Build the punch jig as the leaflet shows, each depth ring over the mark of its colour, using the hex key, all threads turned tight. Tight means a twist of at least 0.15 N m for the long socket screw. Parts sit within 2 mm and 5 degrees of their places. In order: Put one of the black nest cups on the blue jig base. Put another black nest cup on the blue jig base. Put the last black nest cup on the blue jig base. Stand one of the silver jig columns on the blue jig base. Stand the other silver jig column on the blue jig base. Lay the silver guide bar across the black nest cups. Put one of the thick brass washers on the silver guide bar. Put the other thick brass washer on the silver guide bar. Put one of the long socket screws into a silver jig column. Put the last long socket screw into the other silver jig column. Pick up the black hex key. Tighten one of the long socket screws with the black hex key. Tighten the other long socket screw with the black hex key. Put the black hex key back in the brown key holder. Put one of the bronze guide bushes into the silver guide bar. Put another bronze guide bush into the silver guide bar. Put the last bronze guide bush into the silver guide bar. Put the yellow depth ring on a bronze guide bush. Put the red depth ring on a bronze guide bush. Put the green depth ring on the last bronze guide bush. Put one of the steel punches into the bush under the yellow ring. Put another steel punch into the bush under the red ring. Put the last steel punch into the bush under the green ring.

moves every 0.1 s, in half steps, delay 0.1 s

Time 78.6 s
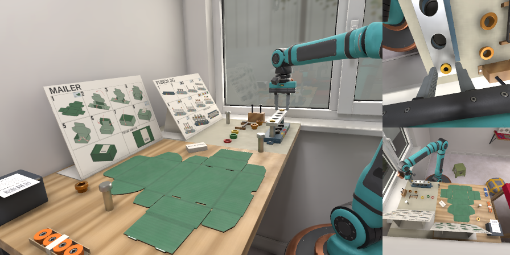C516 R603562521500600500414500551036

R467466564500572500500
R463472572500582500500
R462474574500586500500
R460474574500588500500
R459474576500588500500
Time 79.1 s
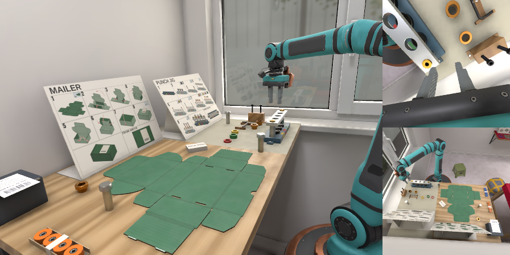C516 R597556532500600500442500582036

R460476576500588500500
R461476575500588500500
R462480570500584500500
R469494556500566500500
R478510539500546500500
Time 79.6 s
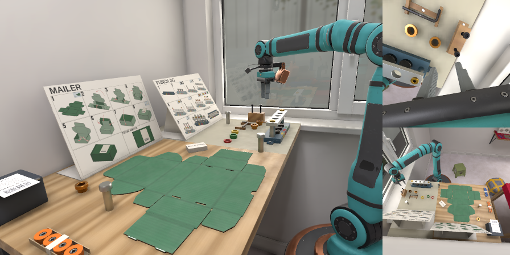C516 R589552546500600499496501600036

R489516521
R497510506502512502500
hold
hold
R500498498
